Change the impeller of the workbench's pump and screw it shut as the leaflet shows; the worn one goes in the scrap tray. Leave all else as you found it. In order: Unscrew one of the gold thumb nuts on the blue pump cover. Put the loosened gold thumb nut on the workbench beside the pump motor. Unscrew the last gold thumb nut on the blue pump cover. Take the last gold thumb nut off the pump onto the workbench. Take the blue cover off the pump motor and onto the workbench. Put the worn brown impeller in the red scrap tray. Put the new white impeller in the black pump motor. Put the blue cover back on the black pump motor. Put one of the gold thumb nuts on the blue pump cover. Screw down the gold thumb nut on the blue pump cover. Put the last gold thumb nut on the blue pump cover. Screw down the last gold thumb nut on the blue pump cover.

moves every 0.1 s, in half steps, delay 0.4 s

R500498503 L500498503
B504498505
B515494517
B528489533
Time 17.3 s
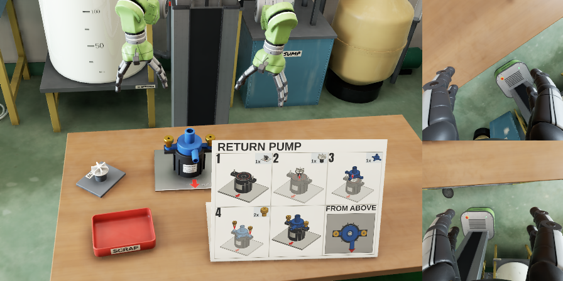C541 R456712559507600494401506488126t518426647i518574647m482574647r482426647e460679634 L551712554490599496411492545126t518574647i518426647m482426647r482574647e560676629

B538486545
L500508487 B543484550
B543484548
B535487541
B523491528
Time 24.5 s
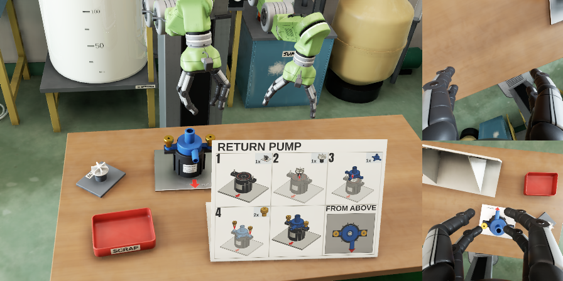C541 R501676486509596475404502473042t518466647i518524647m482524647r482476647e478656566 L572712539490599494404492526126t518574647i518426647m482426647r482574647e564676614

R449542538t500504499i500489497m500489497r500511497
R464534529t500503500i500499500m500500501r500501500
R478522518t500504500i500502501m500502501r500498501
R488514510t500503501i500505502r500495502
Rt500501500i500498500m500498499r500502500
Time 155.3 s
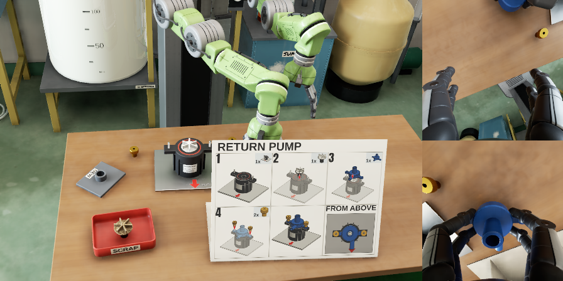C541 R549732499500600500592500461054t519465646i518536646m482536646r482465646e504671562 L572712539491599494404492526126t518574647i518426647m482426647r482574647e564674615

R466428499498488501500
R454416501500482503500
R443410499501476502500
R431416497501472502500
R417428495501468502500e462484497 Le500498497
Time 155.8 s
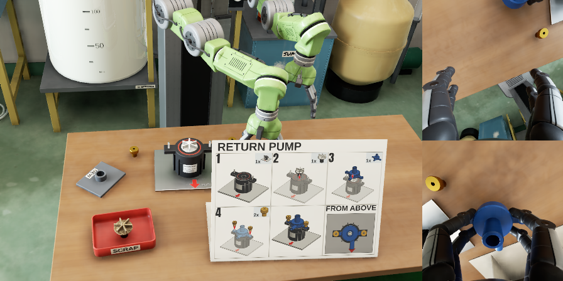C541 R546726499500600500593500464054t519465646i518536646m482536646r482465646e502668563 L572712539490599494404492526126t518574647i518426647m482426647r482574647e564674615

R405440497501468502500e457478501 Le500500497
R398458497501470502500
R394476495503470503500
R394498495503474503500
R399512496500482503500
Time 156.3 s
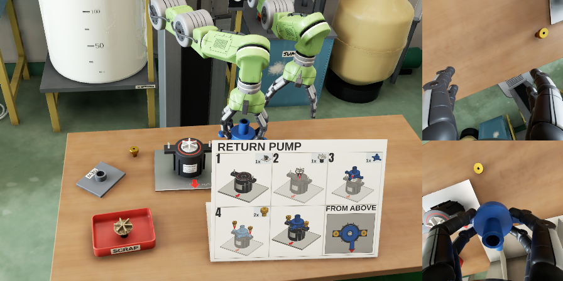C541 R529704498500600499599500488054t519465646i518536646m482536646r482465646e492662564 L572712539490599494404492526126t518574647i518426647m482426647r482574647e564674615

R422524499500490503500
R449530500
R473528501
R491520502
R500508503
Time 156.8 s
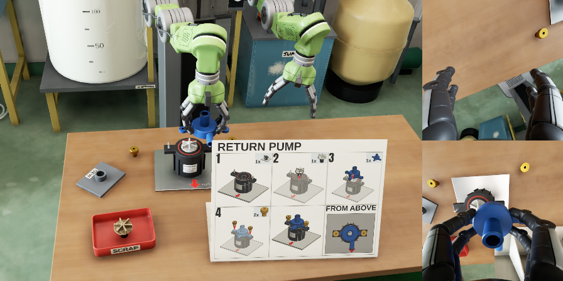C541 R502702496499600499600501510054t519465646i518536646m482536646r482465646e480666567 L572712539490599494404492526126t518574647i518426647m482426647r482574647e564674615

R500502503
hold
hold
R501510504502500499500
R501522504502500496500e499506498
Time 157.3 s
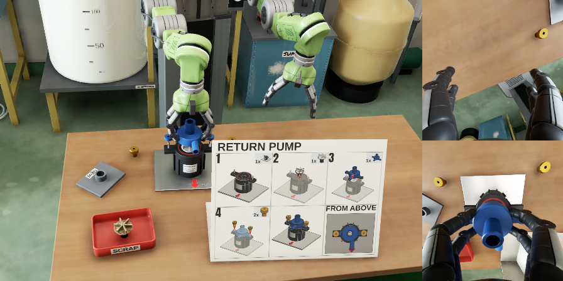C541 R497708496499600499599502511054t519465646i518536646m482536646r482465646e478669567 L572712539491599494404492526126t518574647i518426647m482426647r482574647e564674615

R500524503502500496500t499511498i501483497m501483497r501517497e499506498
R500518503i501483497m501483497r501517497e499506498
R500514503i501483497m501483497r501517497
R500512503i501483497m501483497r501516497
R500512503i501483497m501483497r501516497
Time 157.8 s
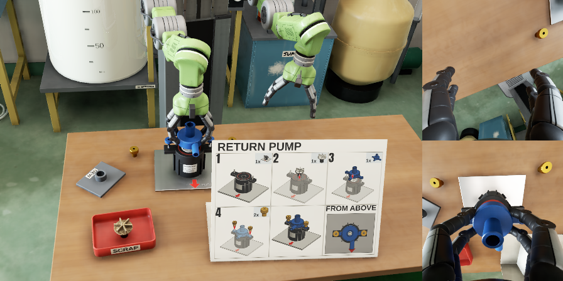C541 R497712496500600501599500511054t519465646i518536646m482536646r482465646e478670568 L572712539491599494404492526126t518574647i518426647m482426647r482574647e564674615

R500510503i501483497m501483497r501517497
Ri501483497m501483497r501517497
Ri501483497m501483497r501517497
Ri501483497m501483497r501516497
Ri501483497m501483497r501516497
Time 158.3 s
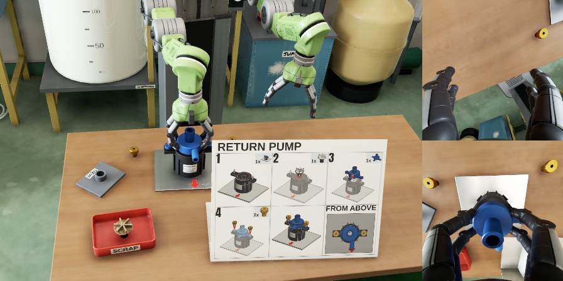C541 R497716496500600501599499511054t518465646i518536646m482536646r482465646e477672568 L572712539491599494404492526126t518574647i518426647m482426647r482574647e564674615

Ri501483497m501483497r501517497
Ri501483497m501483497r501517497
R501498502i501483497m501483497r501517497
R503498503i501483497m501483497r501516497
Ri501483497m501483497r501516497
Ri501483497m501483497r501517497
Ri501483497m501483497r501517497
Ri501483497m501483497r501517497
Rt500505499i501492499m501491499r501508499
Rt500501500i500500501m500499500r500501500
Rt500499500i500501500m500501500r500499500
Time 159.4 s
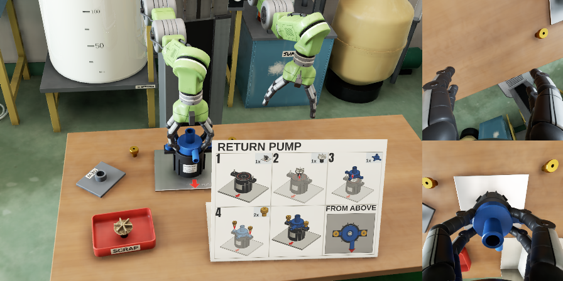C541 R497716496500600501599499511056t519464646i518536647m482536646r482464646e478673568 L572712539491599494404492526126t518574647i518426647m482426647r482574647e564674615

Rt500499500i500501500m500502500r500499500
Rt500498500i500502500m500502500r500498500
Rt500498500i500503500m500503500r500498500
Rt500495500i500505500m500505500r500495500
Ri500504500m500503500
Rt500497500r500497500
Rr500499500
R500490503
R500476503
R500454503
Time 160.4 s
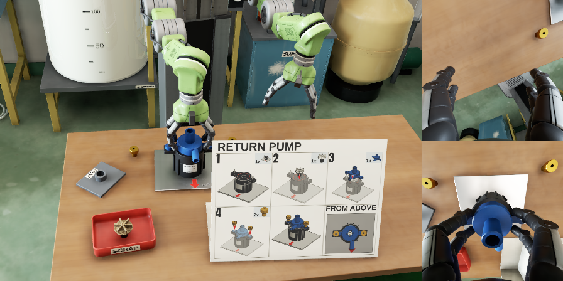C541 R497716496501600501599499511068t519458646i518542647m482542646r482458646e478673568 L572712539491599494404492526126t518574647i518426647m482426647r482574647e564674615

R498432501
R513424510500488500500
R537430530500470500500
R558450546500448500500
R573480559500428500500
R580508564501412502500e529508533
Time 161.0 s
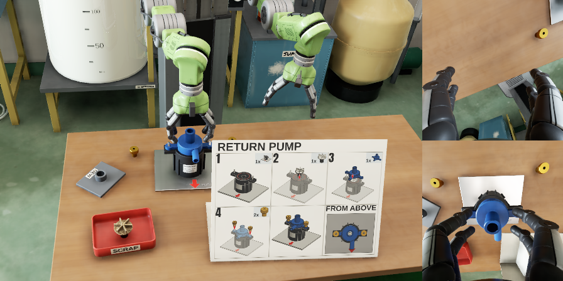C541 R497707496501600500599499511068t519458646i518542647m482542646r482458646e478667568 L572712539491599494404492526126t518574647i518426647m482426647r482574647e564674615

R578528563501404502500e526516533
R575542558500402500500e524530530 Le500498497
R568552553502406499500e520538528 Le500496497
R560562549502416499500e516534526 Le500496497
R552566543500430500500
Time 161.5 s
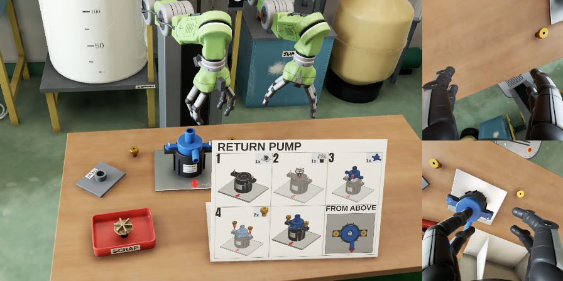C541 R513698508500600500580500560068t519458646i518542647m482542646r482458646e483662574 L572712539491599494404492526126t518574647i518426647m482426647r482574647e564674615

R540564534499450498500
R527552524499474498500
R515538516
R508526509
R504514505
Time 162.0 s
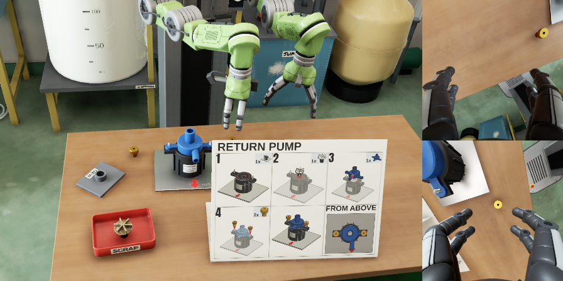C541 R530713521499600500512500599068t519458646i518542647m482542646r482458646e489671582 L572712539491599495404492526126t518574647i518426647m482426647r482574647e564673615

R501506504
R500500503
hold
hold
R488512502t500506500i500495500m500494500r500506500
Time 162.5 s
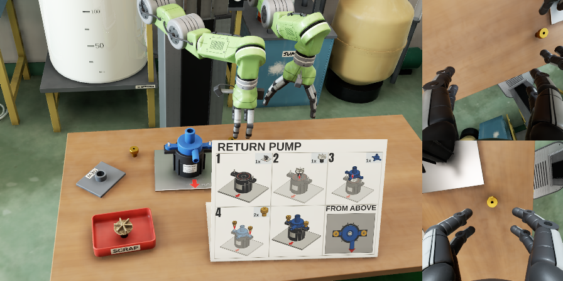C541 R535723524500600500500500600068t519458646i518542647m482542646r482458646e490678585 L572712539491599494404492526126t518574647i518426647m482426647r482574647e564673615

R477528500t500511500i500489500m500489500r500511500
R472540500t500512500i500488500m500488500r500512500
R473544501t500512500i500488500m500488500r500512500
R484540503t500512500i500488500m500488500r500512500
R494532502t500512500i500487500m500488500r500512500
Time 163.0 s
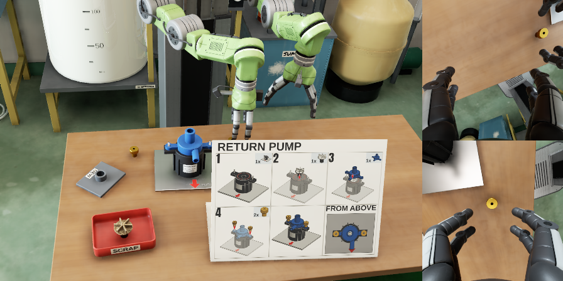C541 R534725525500600500500500600063t519461647i518540647m482539646r482460646e489679585 L572712539491599494404492526126t518574647i518426647m482426647r482574647e564673615

R498522501t500510500i500488500m500489500r500512500
R498514501t500504499i500494498m500495499r500505499
Rt500501500i500498500m500499500r500501500
Rt500501500i500498500m500499500r500501500
Rt500505499i500493498m500494498r500506498
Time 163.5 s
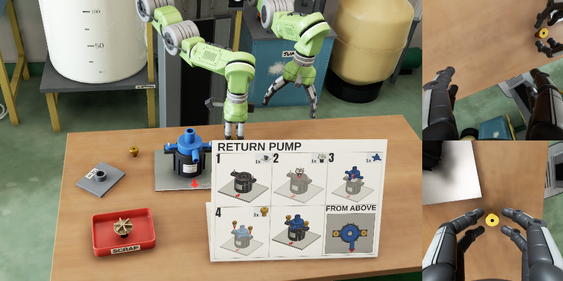C541 R529736524500600500500500600022t519481647i518520647m482520647r482480647e486685587 L572712539491599494404492526126t518574647i518426647m482426647r482574647e564673615

Rt500501500i500498500m500498500r500501500
Rt500501499i500497499m500497499r500503499
Rt500500501i500501501m500501501r500499501
Rt500503501i500497501m500497501r500503501
hold
